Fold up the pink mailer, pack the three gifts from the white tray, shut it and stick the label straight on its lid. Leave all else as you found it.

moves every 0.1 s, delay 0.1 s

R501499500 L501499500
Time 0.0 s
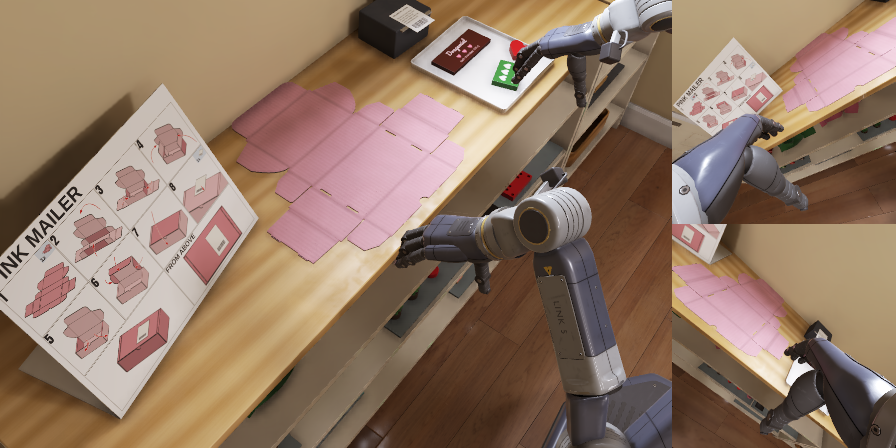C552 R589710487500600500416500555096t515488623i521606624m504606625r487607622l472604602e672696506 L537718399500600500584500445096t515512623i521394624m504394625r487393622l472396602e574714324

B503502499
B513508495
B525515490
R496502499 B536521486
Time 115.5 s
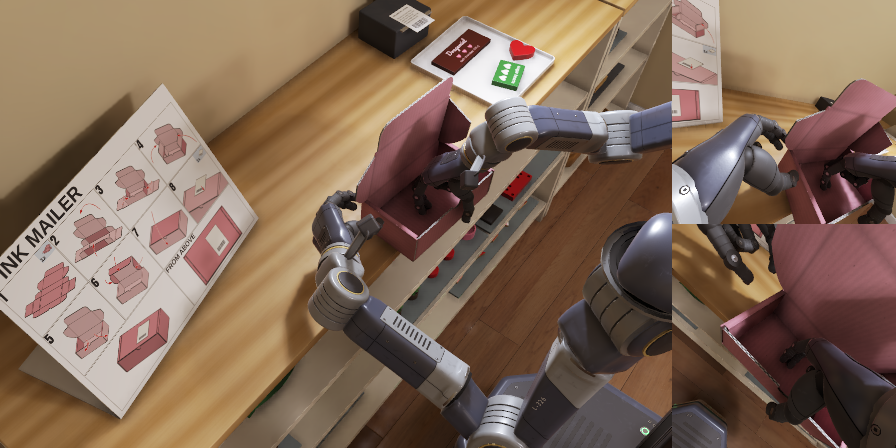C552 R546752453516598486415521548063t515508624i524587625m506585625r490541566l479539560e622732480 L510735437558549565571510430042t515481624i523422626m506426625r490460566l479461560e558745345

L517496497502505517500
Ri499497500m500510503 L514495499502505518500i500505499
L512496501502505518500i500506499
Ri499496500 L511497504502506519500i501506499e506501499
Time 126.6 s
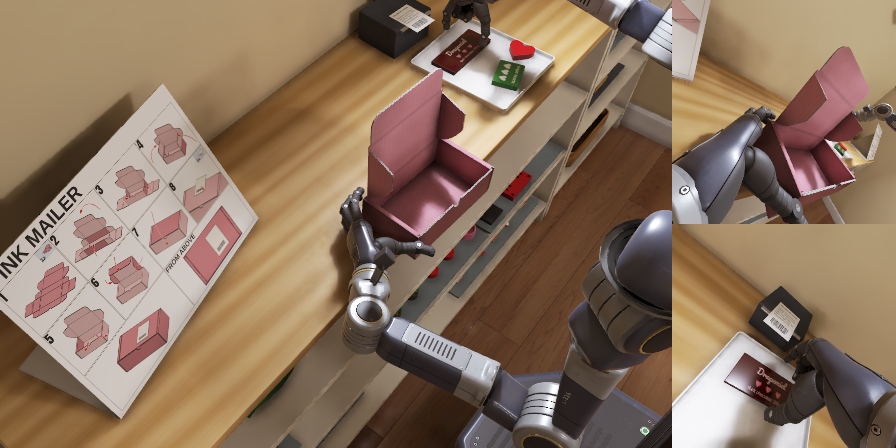C552 R567742570501600498423503563052t515501625i515592625m506544574r490540566l478539559e649702509 L524745443569522569570505429096t515535608i521373609m504372610r487371607l470377586e573749352

Lt500496503i500504504m500506504r500505504l502505505
Lt500499500i500504504m500506504r500505504
Lt500502497i499499499m500506504r500505504
Lm500505504r500505504l500503503
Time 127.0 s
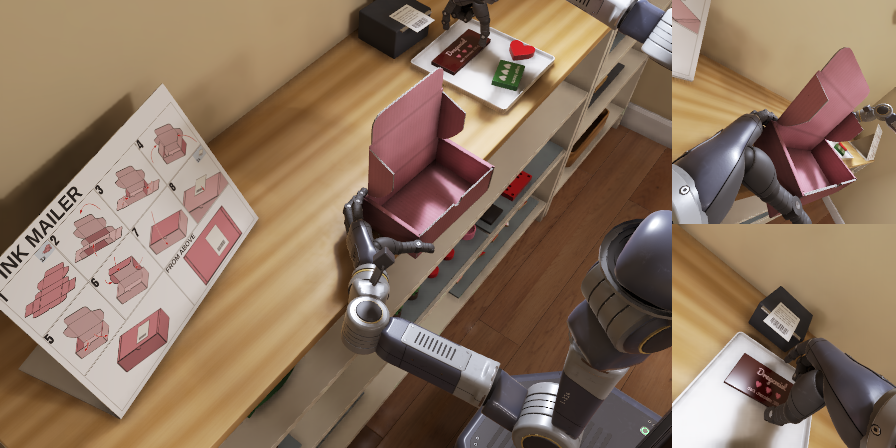C552 R567743570501600498423503563052t515501625i515592625m506544574r490540566l478539559e649702509 L524745443569522569570505429096t515531611i522377613m504379616r487378612l472382591e573749352

Lm500505503r500505504l500503503
R500499499 Lm500505503r500506504l500503503
Lm500505503r500506504l500504503
Lm500505503r500507503l500505504
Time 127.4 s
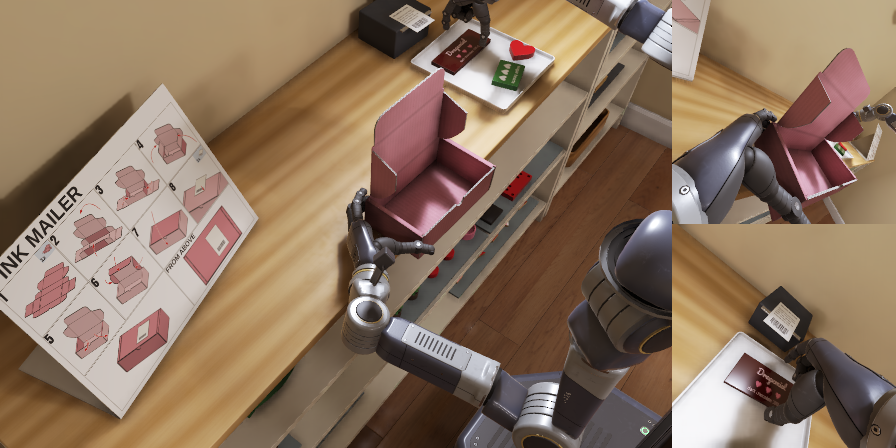C552 R567743570502600498423503564052t515501625i515592625m506544574r490540566l478539559e649702509 L524745443569522569570505429096t515534609i521374611m504385620r487385618l472386595e574749352

Lm500505503r500506503l500505503
Lm500505503r500506502l500505504
Lm500505503l500505504
Lm500505502r500504501l500505503
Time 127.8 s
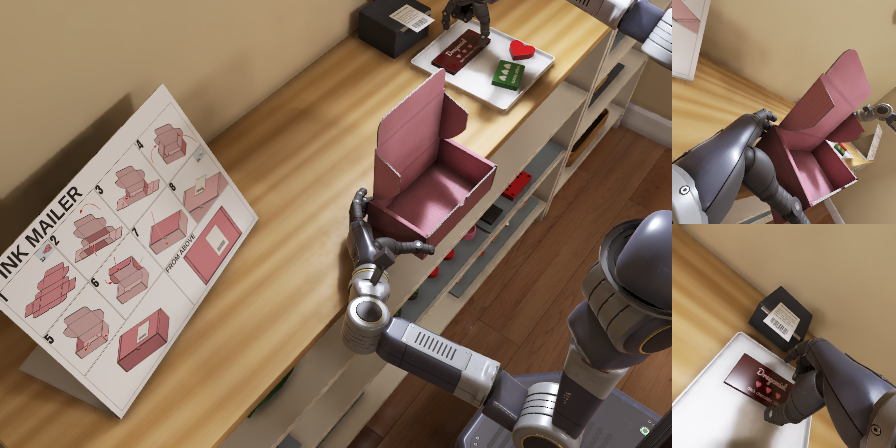C552 R567743570501600498423503564052t515501625i515592625m506544574r490540566l478539559e649702509 L524745443569522569570505429096t515534608i521374611m504391624r487393621l472392600e574749352

Lm500506501r500506500l500505503
Lm500505500r500506500l500503502
Lm500504500r500505500l500500501
Lt500501499m500505500r500506500l501501501
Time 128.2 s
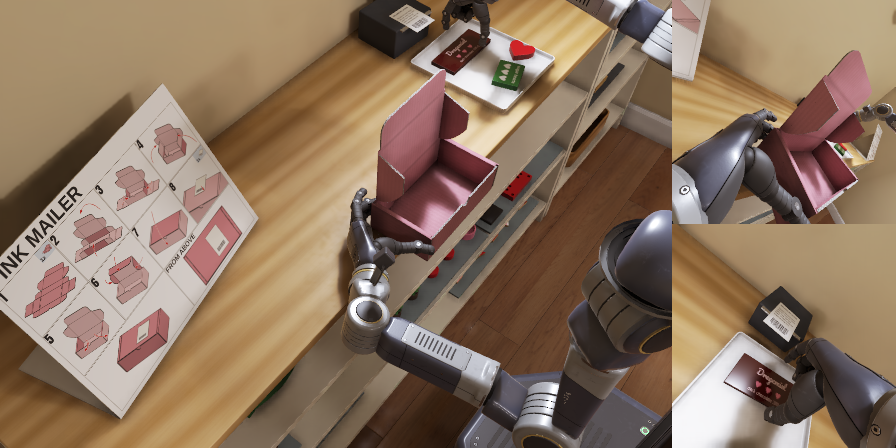C552 R567743570501600498423503564052t515501625i515592625m506544574r490540566l478539559e649702509 L524745443569522569570505429096t515534608i521374611m504398625r488400621l472397603e573749352

Lm500505500r500506500l501504502
Lt500502498m500505500r500506500l500504502
Lt500501499m500505500r500506500l500502501
Lm500505500r500506500l500501501
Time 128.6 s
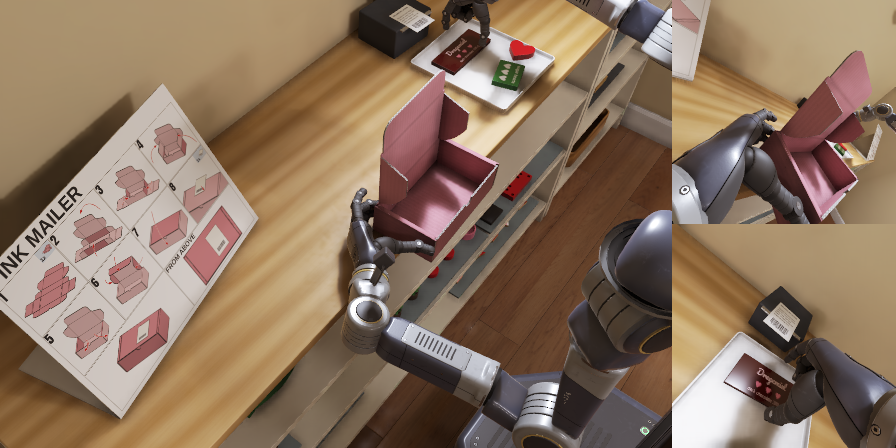C552 R567743570501600498423503564052t515501625i515592625m506544574r490540566l478539559e649702509 L524745443569522569570505429096t515536607i521374611m504404625r488407621l472401605e573749352

Lm500505500r500506500
Lm500505500r500506500l500503501
Lm500505500r500505500l500505502
Lm500505500r500505500l500505502
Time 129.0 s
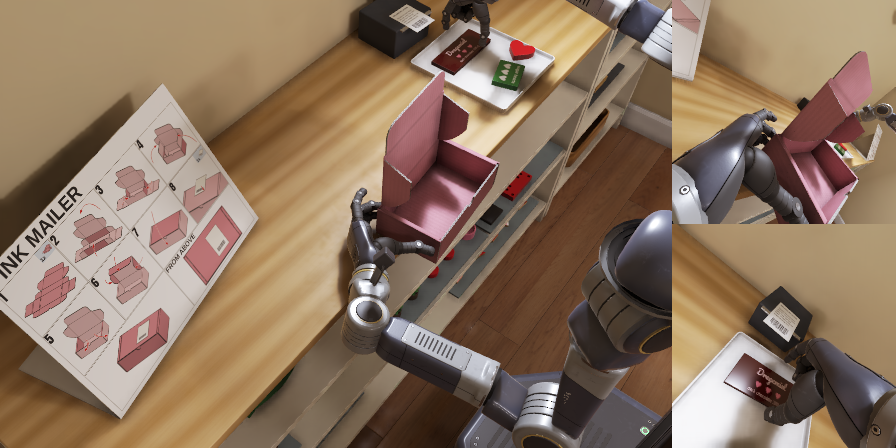C552 R567743570501600498423503564052t515501625i515592625m506544574r490540566l478539559e649702509 L524745443569522569570505429096t515536607i521374611m504410625r488414621l473405607e573749352

Lm500505500r500505500l500506501
Lm500505500r500505500l500505501
Lm499505500r500505500l499503500
Lm499505500r500505500l499499499
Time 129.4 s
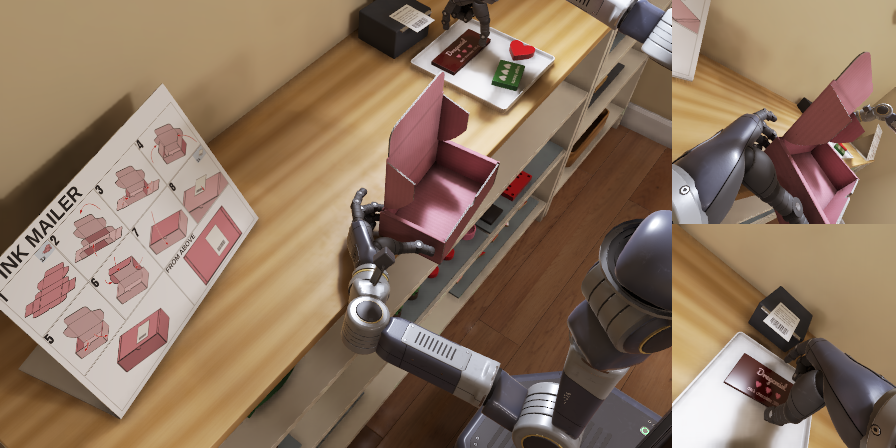C552 R567743570501600498423503564052t515501625i515592625m506544574r490540566l478539559e649702509 L524745443569522569570505429096t515536607i521374611m504416625r488420621l474417611e573749352

Lm500505500r500505500l499497498
Lm500505500r500505500l499496498
Lm500505500r500505500l499495498
Lm500505500r500505500l499492498
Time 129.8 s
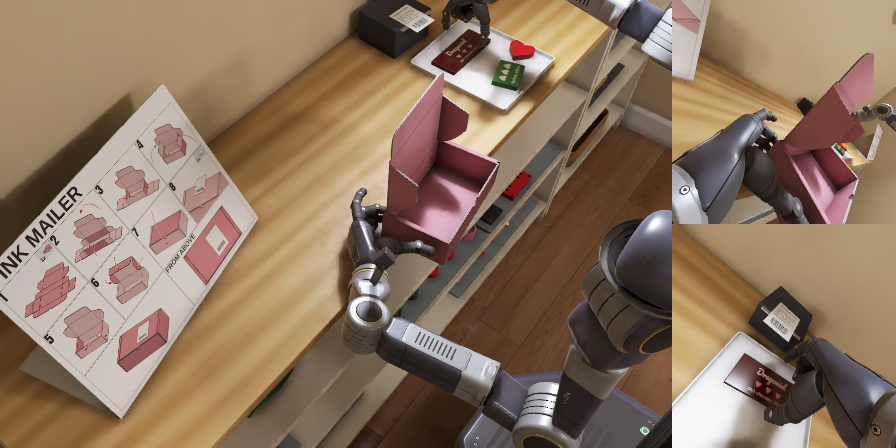C552 R567743570501600498423503564052t515501625i515592625m506544574r490540566l478539559e649702509 L524745443569522569570505429096t515536606i521374611m504423625r488426621l473418611e573749352

Lm500505500r500505500
Lm500505500r500504500
Lm500505500r500504500
Lm500505500r500504500
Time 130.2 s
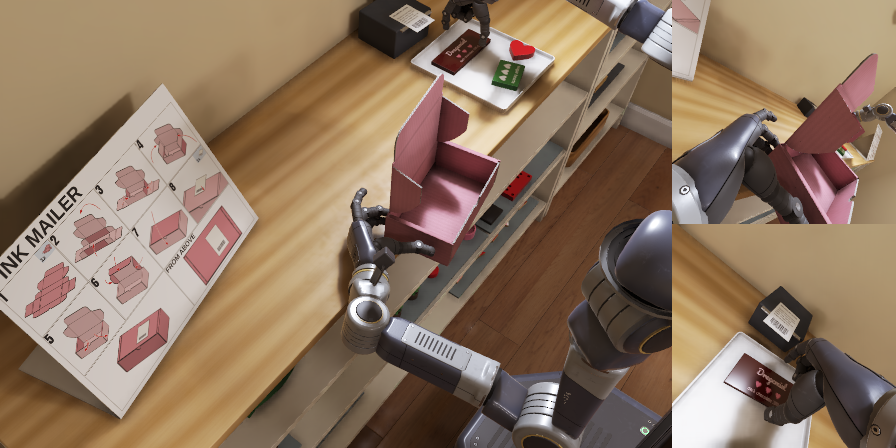C552 R567743570501600498423503564052t515501625i515592625m506544574r490540566l478539559e649702509 L524745443569522569570505429096t515536606i521374611m504429625r488432621l472410609e573749352

Lm500506500r500504500
Lm500506500r500504500
Lm500506500r500504500
Lm500506500r500504500
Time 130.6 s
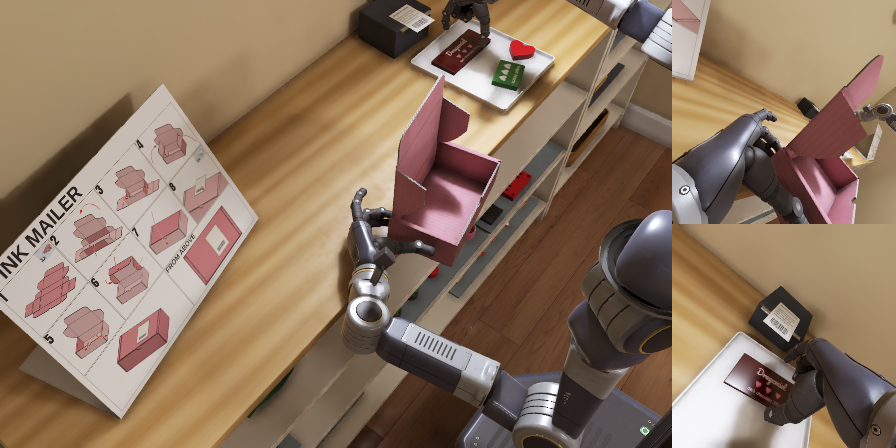C552 R567743570501600498423503564052t515501625i515592625m506544574r490540566l478539559e649702509 L524745443569522569570505429096t515536607i521374611m504436626r488437621l472410609e573749352

Lm500506500r500505500
Lm500506500r500505500
Lm500506499r500505500
Lm500506499r500505500
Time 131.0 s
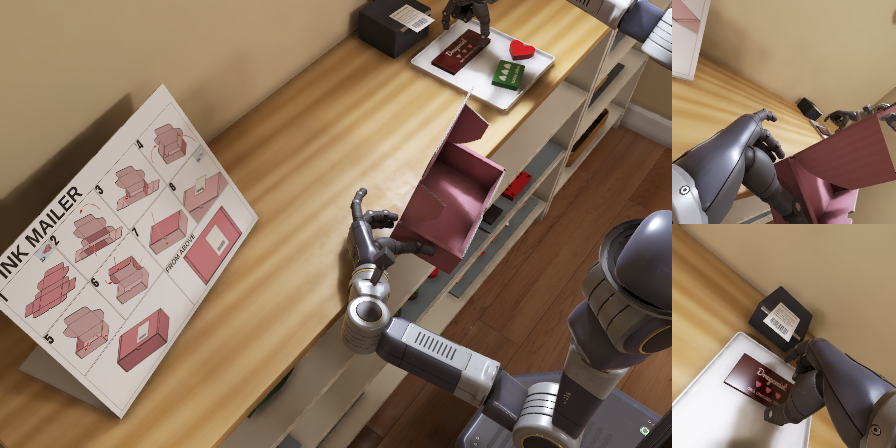C552 R567743570501600498423503564052t515501625i515592625m506544574r490540566l478539559e649702509 L524745443569522569570505429096t515536607i521374611m504443626r488443622l472410609e573749352

Li500501500m500501499r499495501
Lt500495503i500504502m500501499r500470500
Lt500497503i500503503m500503501r499483501l500503500
Lt500497504i500503503m500503501r500508499l500504500
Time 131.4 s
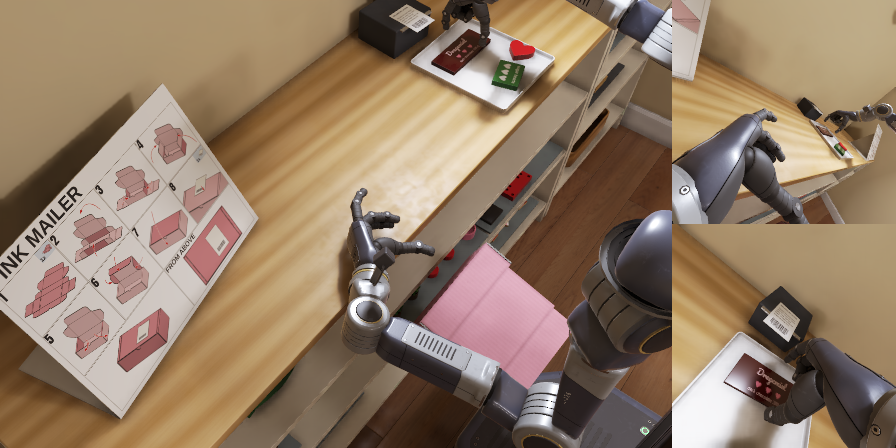C552 R567743570501600498423503564052t515501625i515592625m506544574r490540566l478539559e649702509 L524745443569522569570505429096t515534608i521377612m504447624r487427623l472410609e574749352

Li500503503r500507499l500504500
Li500505504r501508499l500505500
Li500505504r501507499l500505500
L500499500i500506504r500506500l500505500
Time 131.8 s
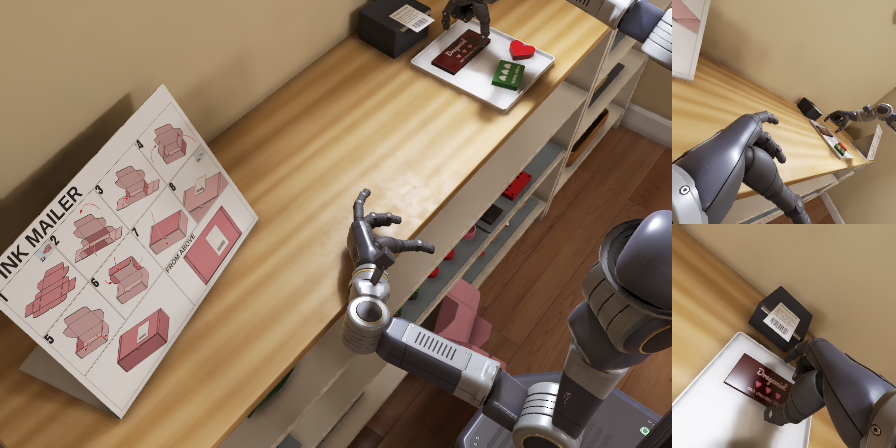C552 R567743570501600498423503564052t515501625i515592625m506544574r490540566l478539559e649702509 L524745443569522569570505429096t515532611i521381616m504449625r487436622l472417609e573749352

L494500505500499500500t500504495i500506504r500506500l500505500
L488500511500498500500i500506504r500505500l500505500e481496495
L485500514500497500500i500506503r500506500l500505500
L485500514500497500500i501507504r500506500l500505500
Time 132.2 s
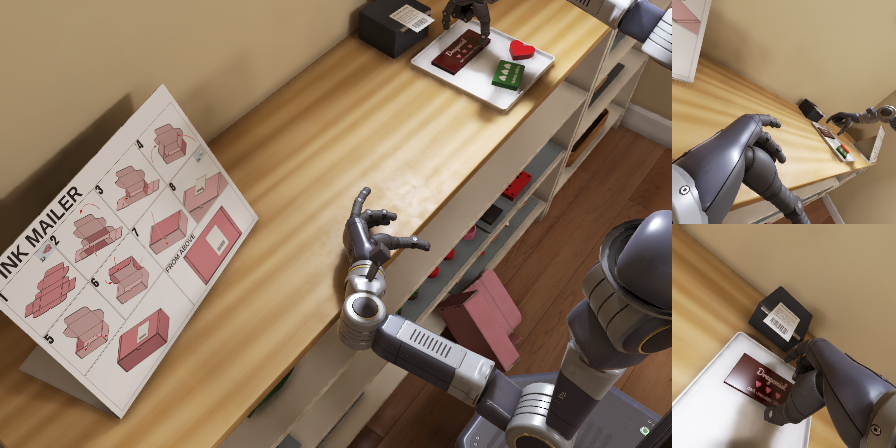C552 R567743570501600498423503564052t515501625i515592625m506544574r490540566l478539559e649701509 L520745447568522570571505430096t515535607i521388621m504449625r488444622l472424609e567748350

L486499514500497500500i501507503l501505500
L486499513500497500500i500505502l501505500
L486500513500496500500i500503501l500505500
L486500513i500502501l500505500
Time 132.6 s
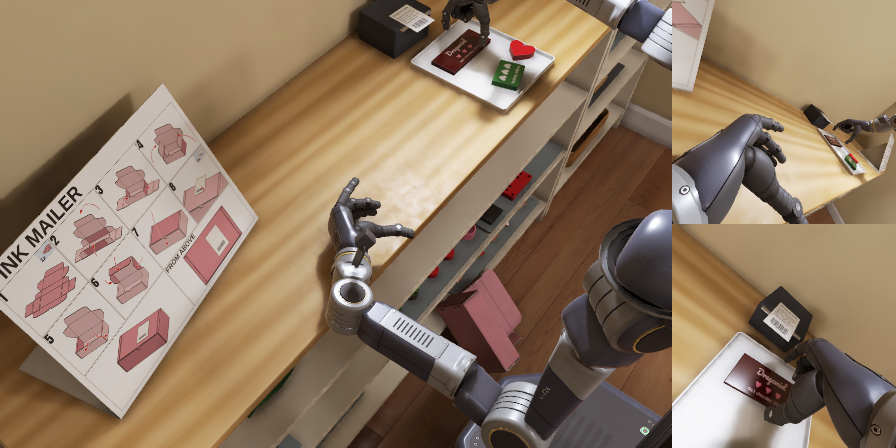C552 R567743570501600498423503564052t515501625i515592625m506544574r490540566l478539559e649701509 L513745454565522573574505433096t515536606i521396625m504449625r488449622l473430609e560746351

L492499508501498500500i500508501l500505500
Li500507501l500505500
Li500504500l500505500
Li500503499l500505500
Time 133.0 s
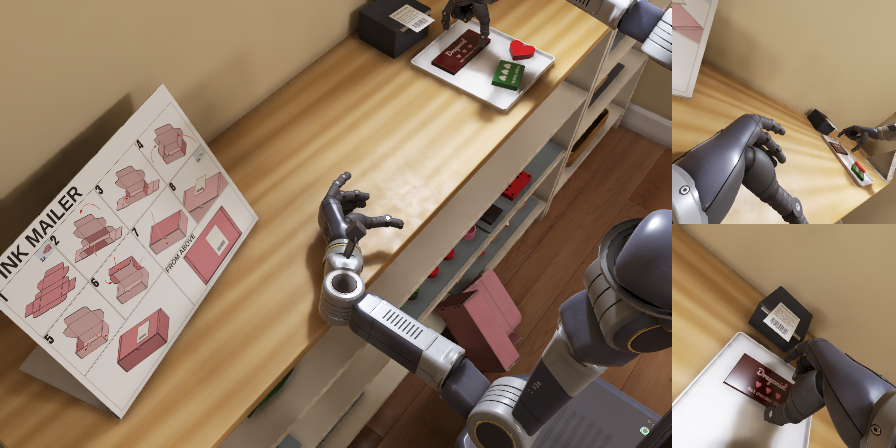C552 R567743570501600498423503564052t515501625i515592625m506544574r490540566l478539559e649701509 L510745457563521575576505435095t515536606i521404626m504449625r488449622l472436609e558745352

Ll500506500
L500500499i500504500l500506500
Li500506500l501506500
R501498499 Li500506500
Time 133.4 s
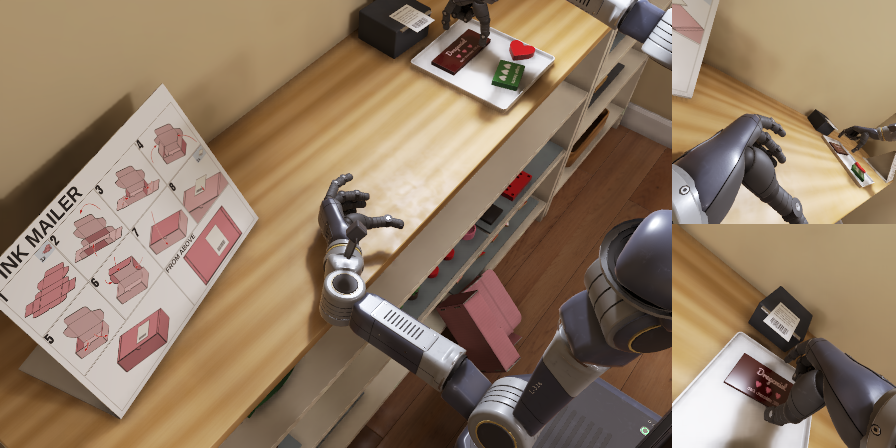C552 R567743570501600498423503564052t515501625i515592625m506544574r490540566l478539559e649701509 L510746457563521575576505435093t515536606i521408625m504449625r488449622l472444609e558745352

Li500505500l500503500
Li500505500
R500499499 Li500506500
Li500505500
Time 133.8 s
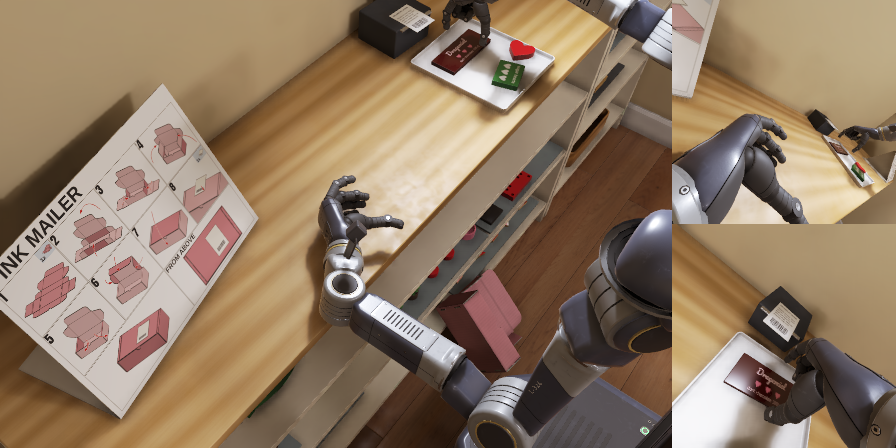C552 R567742570501600498423503564052t515501625i515592625m506544574r490540566l478539559e649701509 L510745457563521575576505435089t515536606i521415625m504449625r488449622l472447609e558745352

Li500505500
Li500505500
Li500505500
Li500505500
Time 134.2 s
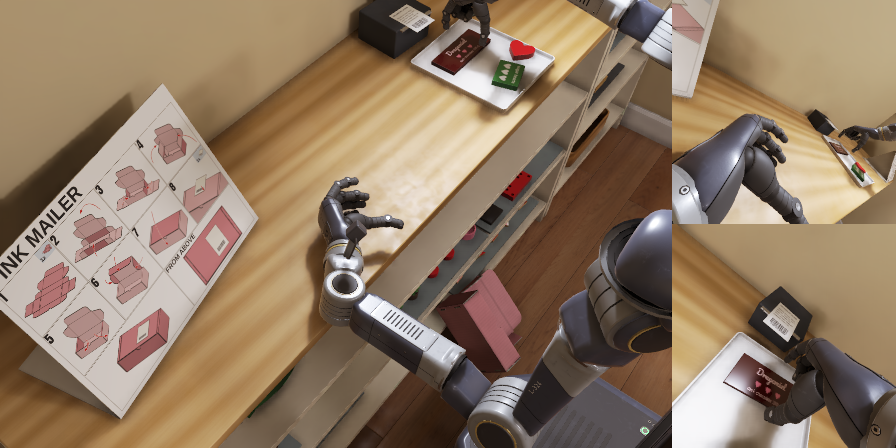C552 R567742570501600498423503564052t515501625i515592625m506544574r490540566l478539559e649701509 L510746457563521575576505435086t515536606i521422625m504449625r488449622l472447609e558745352

Li500505500
Li500505500
Li500505500
Li500505500
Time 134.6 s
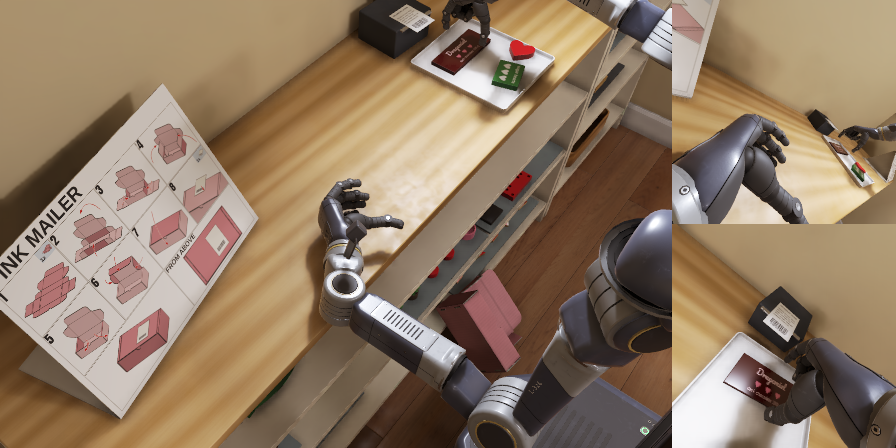C552 R567742570501600498423503564052t515501625i515592625m506544574r490540566l478539559e649701509 L510746457563521575576505435082t515536606i521428625m504449625r488449622l472447609e558745352

Li500505500
Li500505500
Li500505500
Li500505500
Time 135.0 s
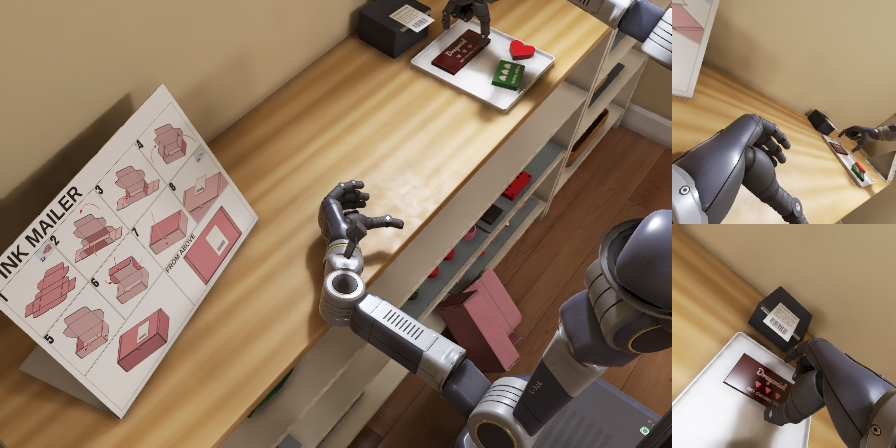C552 R567742570501600498423503564052t515501625i515592625m506544574r490540566l478539559e649701509 L510746457563521575576505435079t515536606i521435625m504449625r488449622l472447609e558745352

Li500505500
Li500505500
Li500505500
Li500505500
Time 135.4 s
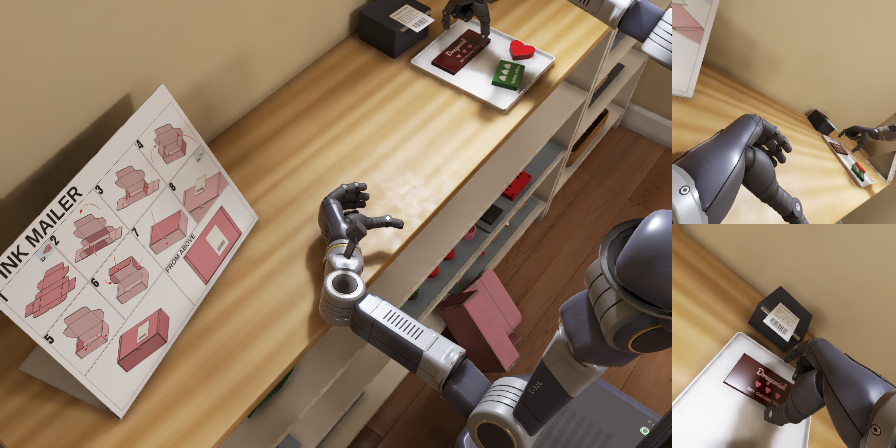C552 R567742570501600498423503564052t515501625i515592625m506544574r490540566l478539559e649701509 L510746457563521575576505435076t515536606i521441625m504449625r488449622l472447609e558745352

Li500505500
Li500506500
Lt500499501i500502500m500501500
Lt500494505i500504498m500502499
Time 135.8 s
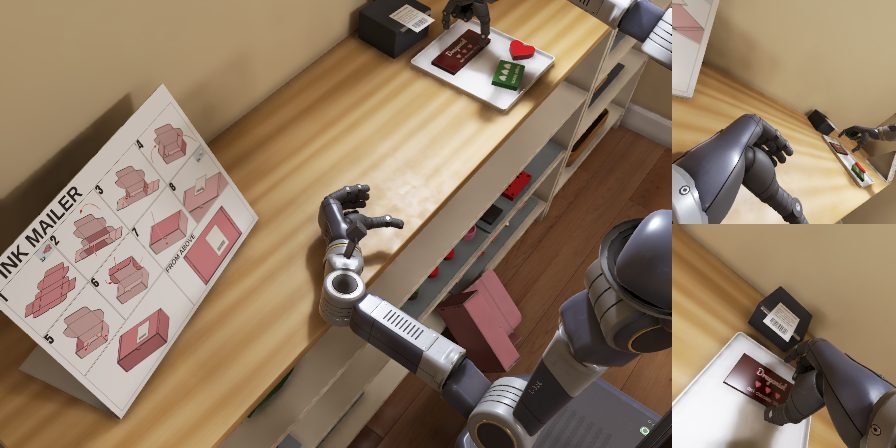C552 R567742570501600498423503564052t515501625i515592625m506544574r490540566l478539559e649701509 L510746457563521575576505435073t515536606i521447626m504449625r488449622l472447609e558745352

Lt500500501i500499500m500500499
Lt500497503i500501500m500499500
Lt500499502
Li500502500
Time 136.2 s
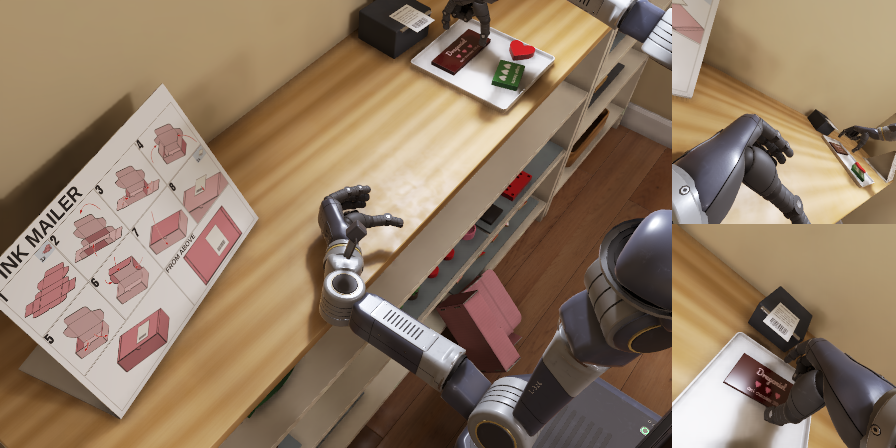C552 R567742570501600498423503564052t515501625i515592625m506544574r490540566l478539559e649701509 L510746457563521575576505435069t515533610i521448625m504450625r488449622l472447609e558745352

hold
hold
Lt500501498
Lt500499499i500504498m500502499
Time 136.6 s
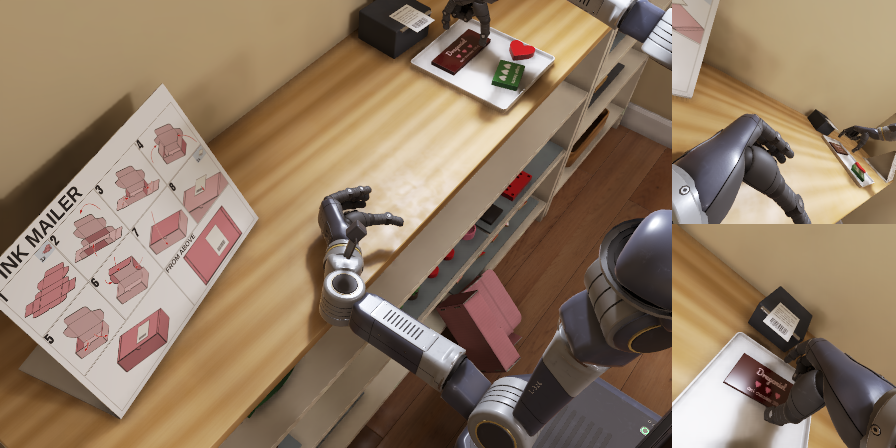C552 R567742570501600498423503564052t515501625i515592625m506544574r490540566l478539559e649701509 L510745457563521575576505435068t515532611i521450625m504449625r488449622l472447609e558745352

Lt500494502i499507497m500504498
Lt500491505i499508497
hold
Li500502499
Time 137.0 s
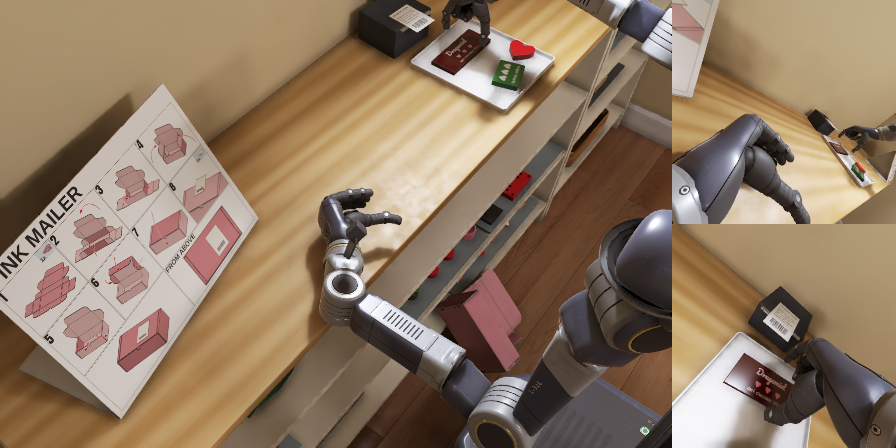C552 R567742570501600498423503564052t515501625i515592625m506544574r490540566l478539559e649701509 L510746457563521575576505435055t515525614i520458622m504453623r488449622l472447609e558745352

Lm501501500
Lt500499501
hold
hold
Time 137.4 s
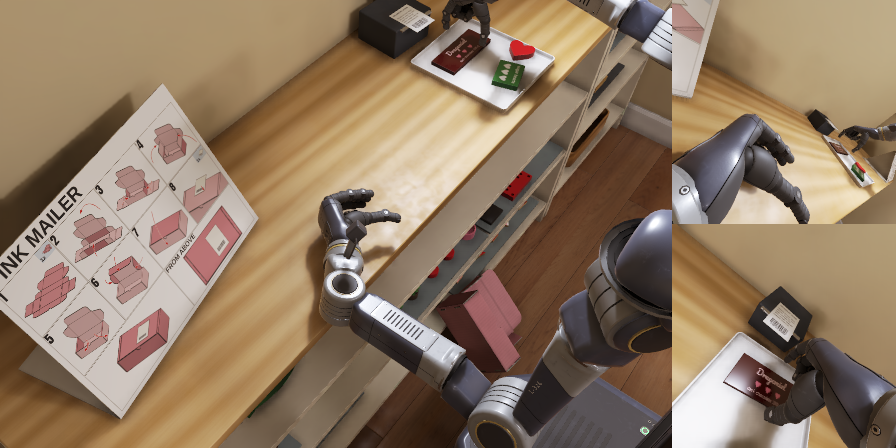C552 R567742570501600498423503564052t515501625i515592625m506544574r490540566l478539559e649701509 L510746457563521575576505435052t515523615i520458622m505454623r488449622l472447609e558745352

hold
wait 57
R510486492t500501500i500498500 L502484487499500501500t498499501
R518473483500499501500t500503500i500495500 L502469476499501502500t500501500i501487504m499487503r499489502l498490502
R522473474499494503500t501516500i501483500m500500498r500500498l501500498 L501470469497505506500t503508495i502456506m498455504r497455501l493460498
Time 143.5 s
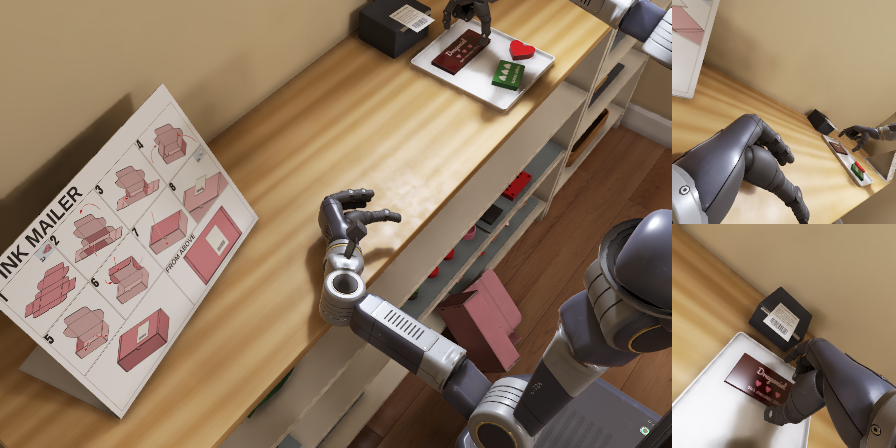C552 R569739568501600498423502563051t515502625i515591625m506544574r490540566l478539559e654701509 L510741454562523575576505435052t514522616i520458622m505454623r487449622l472447610e559746350

R520482468497489504500t500503500i500495500m500499500r500500499l501500500 L500479467494508511500t503513491i501429494m499427491r498432489l494439483e485493486
R516490466496486505500t500498500i500504500m500500501 L498486469492509513500t500512491i499433483m500437483r500441483l501444473
R514495465496485506500r500500501l500500501e523513489 L497491471492510513500t498507495m501465484r503468485l504471481
R514497465496484506500 L497492472492510514500i500482488m501488492r503489493l503489489
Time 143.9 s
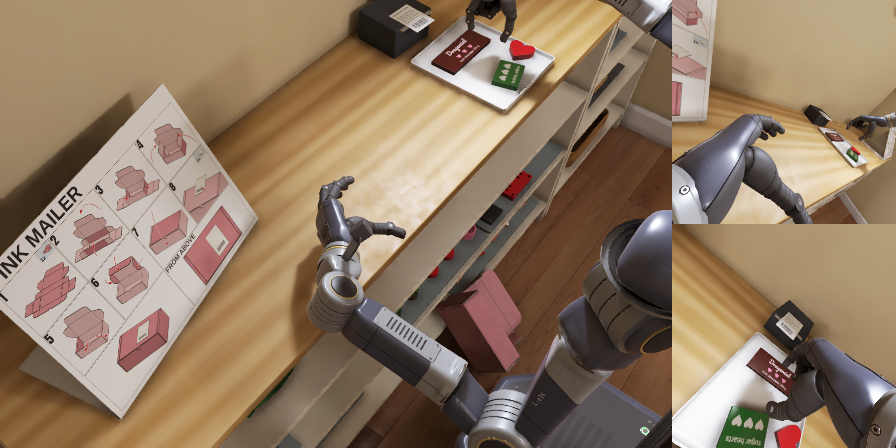C552 R577732554495600494413499550044t515506625i515587626m506543574r490540565l479539559e666707505 L510733440565540565567510426096t516535608i521382616m504380615r486379612l467382591e553742345

R514497466496484506500 L498492472492510514500i500492494m500493495r501493494l501495494
R513496466496484507500 L499492472492510514500
R513496466496484507500 L498493472492510514500
R514497466496484506500 L498493473492510513500t500500499
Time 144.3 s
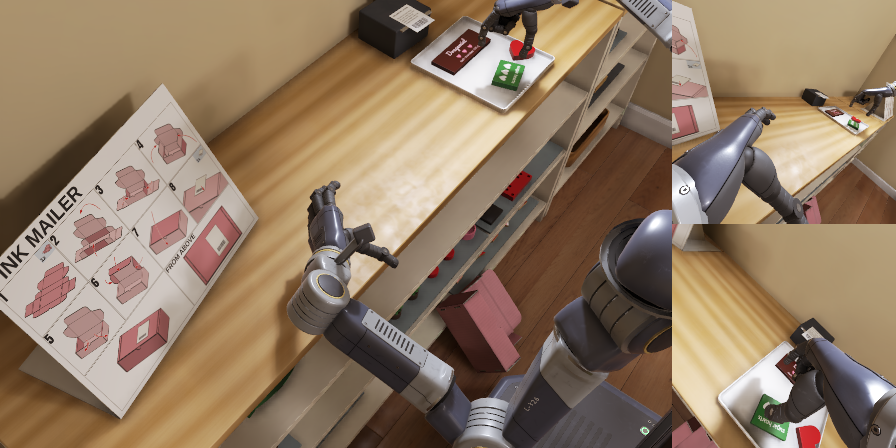C552 R583730539487598487404491528047t515504625i515589626m506544574r490540566l479539559e672714498 L509731427563561549552513416096t515536607i521370607m504370608r487370605l469375583e546738340

R514497466496484506500e511511488 L499492473492510513500
R513497466496484506500e510510489 L500492473492510514500
R513497466496484506500e507511488 L500493472492510514500
R513496466496485506500e505511488 L499493472492510513500
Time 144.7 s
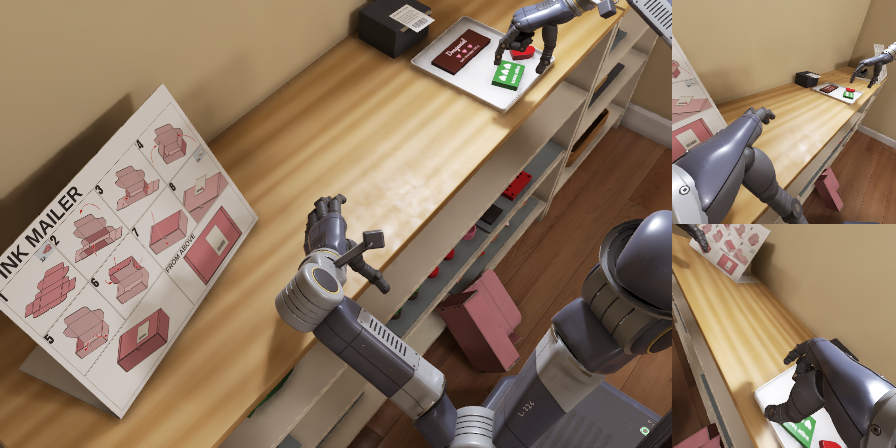C552 R588729524482596479402483505047t515504625i515589626m506544574r490540566l479539559e677719492 L508729414554578531536512408096t515536606i521370607m504370608r487369604l469375583e540732334

R513497469496486506500e504510489 L499493473492510513500
R508498481497491503500 L500493473492510514500
R503499493 L500493473492509514500e492485484
L499494473492509514500e493480477
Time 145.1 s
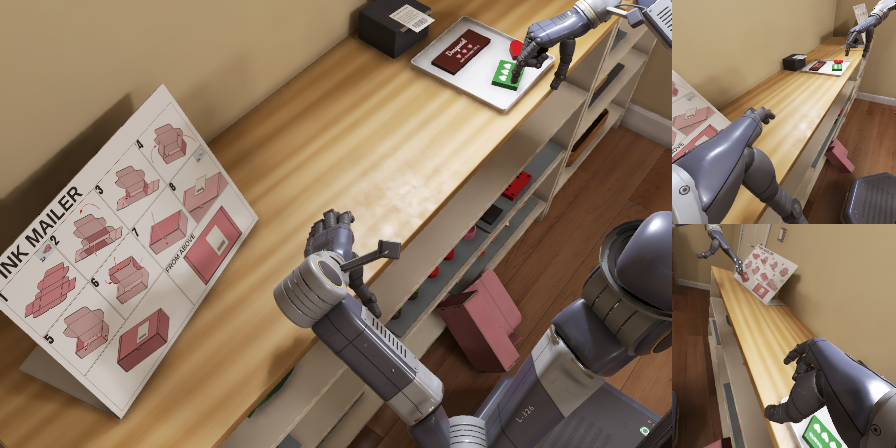C552 R592728514480594472403476490047t515504625i515589626m506544574r490540566l479539559e678722489 L507726402539591514520506402096t515536606i521370607m504370608r487369604l469375583e536726328

L500494474492509512500e494477474
L501496484495506507500e497484483
hold
L500500500
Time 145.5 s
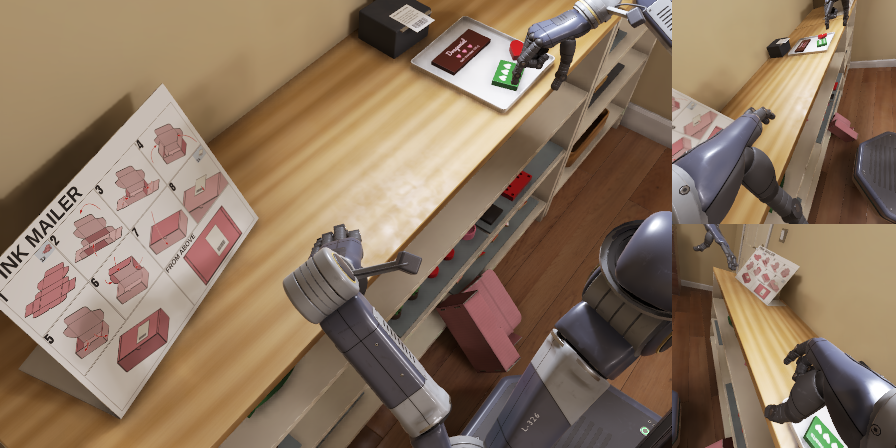C552 R592728514480594471403477490047t515504625i515589626m506544574r490540566l479539559e678722489 L506725393526596502510499400096t515536606i521370607m504370608r487369604l469375583e535720321

L500500500
hold
B496495500
B489485501
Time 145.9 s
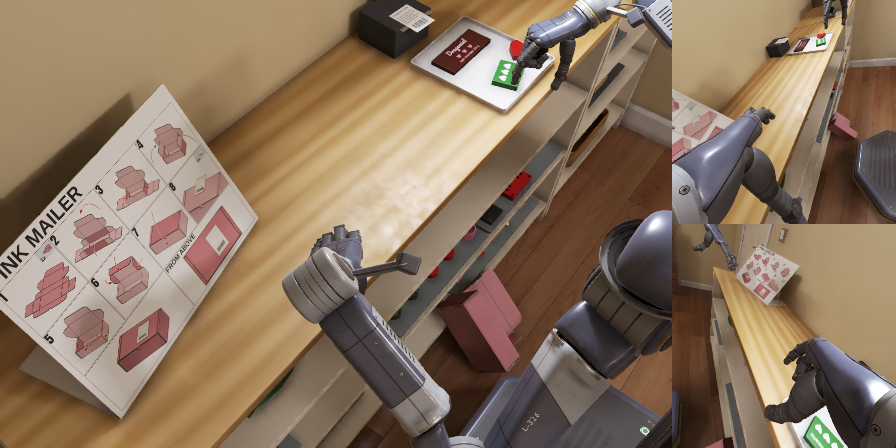C552 R592728514481594471403477490047t515504625i515589626m506544574r490540566l479539559e679722489 L506725393527596502510499400096t515536606i521370607m504370608r487369604l469375583e536720321

B482474501
B476464500
B471457500
R502500501500500501500 B467452501
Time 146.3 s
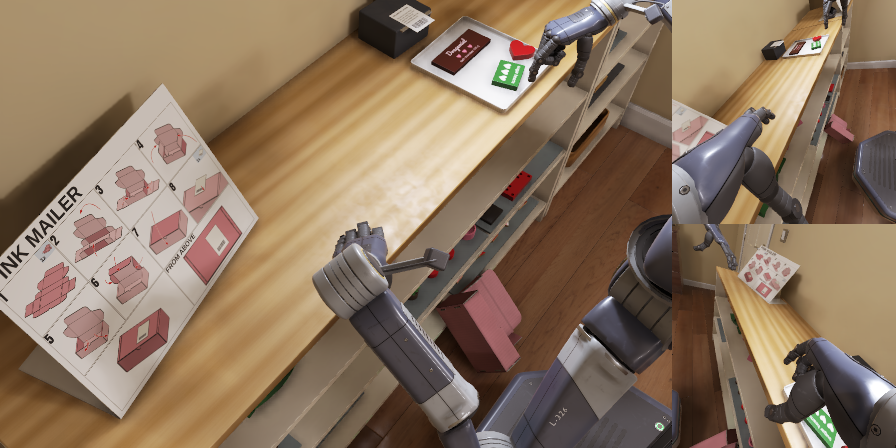C552 R607728518481594472403477490047t515504625i515589626m506544574r490540566l479539559e696722494 L521725397527596502510500400096t515536606i521370607m504370608r487369604l469375583e553720326

B465450501
B464449500
B466451500
B469455501
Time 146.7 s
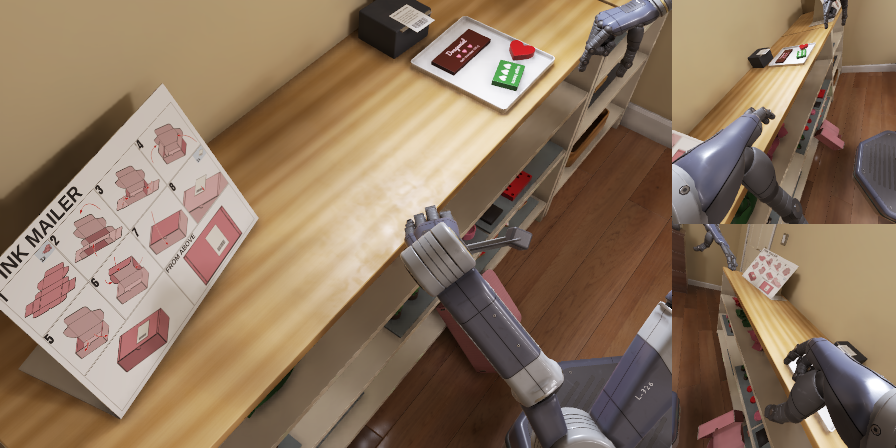C552 R633728525480594472403476490047t515504625i515589626m506544574r490540566l479539559e722722502 L547725404527596502510499400096t515536606i521370607m504370608r487369604l469375583e579720333

B473461501
B479469500
B486479500
B493490500
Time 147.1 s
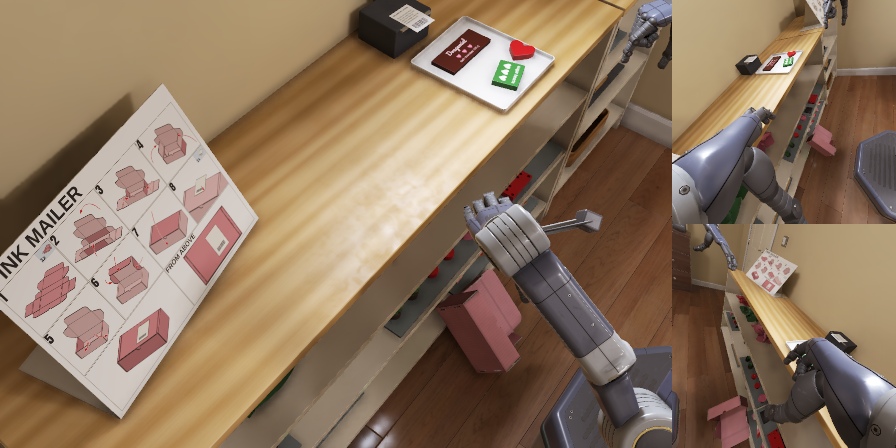C552 R652728531480594471404476490047t515504625i515589626m506544574r490540566l479539559e738722507 L566724410526596502510499401096t515536606i521370607m504370608r487369604l469375583e596720338

hold
hold
hold
hold
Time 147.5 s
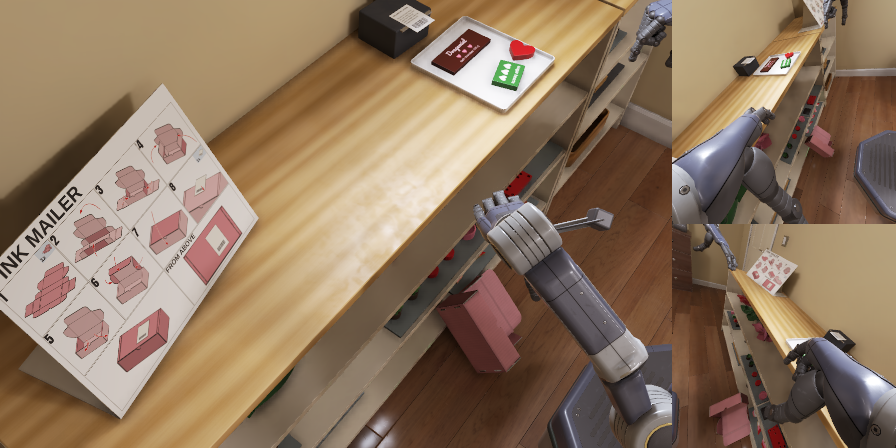C552 R652728531480594472403477489047t515504625i515589626m506544574r490540566l479539559e738722507 L566725410527596502510499401096t515536606i521370607m504370608r487369604l469375583e596720338

hold
hold
hold
hold
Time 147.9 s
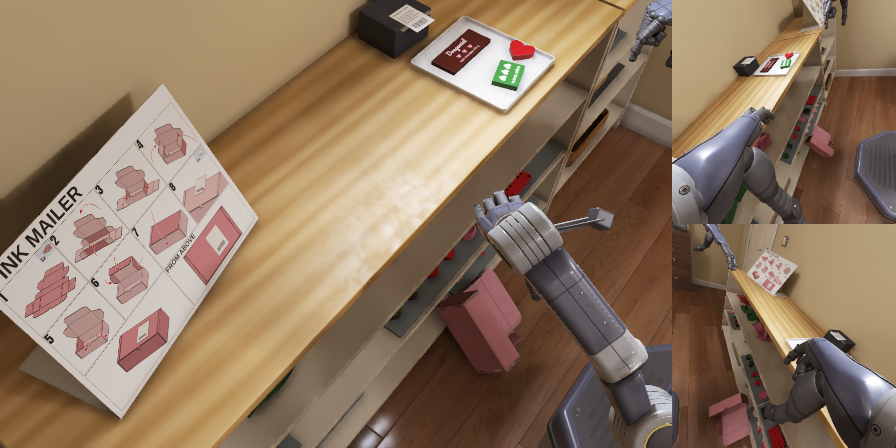C552 R653728531480594471403476489047t515504625i515589626m506544574r490540566l479539559e739722507 L567725410527596502510499401096t515536606i521370607m504370608r487369604l469375583e597720338

hold
R501501499 L501501499
R501504499e500505500 L501504499e500505500
R501508499e500509501 L501508500e499509500
